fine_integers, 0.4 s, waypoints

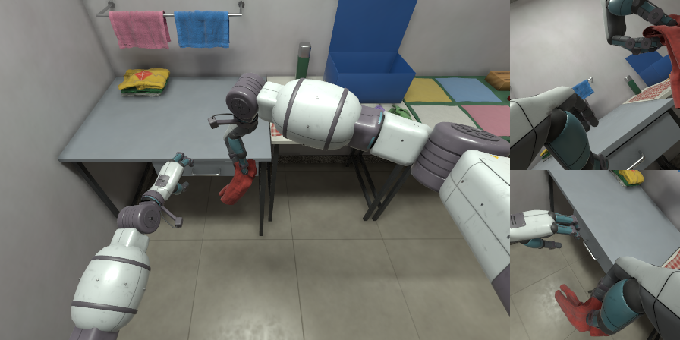R 633 40 963, -39 -20 -90, 80 40 -44, 4, tips 21 43 154, 30 68 156, 6 66 155. L 686 244 866, 69 -15 -71, -69 16 -70, 55, tips 22 -20 153, 30 -95 154, 6 -96 154. Base. Head 0 49. Camera 111 0 1543, 66 0 -75, 0 -100 0
63333,3959,96333,-14944,-24243,5636,355,2112,4308,15411,3022,6767,15573,554,6640,15519,68592,24405,86633,-15846,19777,-8073,5530,2153,-1989,15324,2990,-9526,15406,560,-9590,15425,0,0,0,-12,8488

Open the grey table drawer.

63328,3957,96343,-14947,-24241,5633,0,2266,6182,14834,2928,5498,15069,585,6033,15200,68586,24402,86541,-15845,19777,-8073,5477,2153,-2089,15324,2987,-9531,15403,563,-9594,15420,4,-1,-1,-5,8479
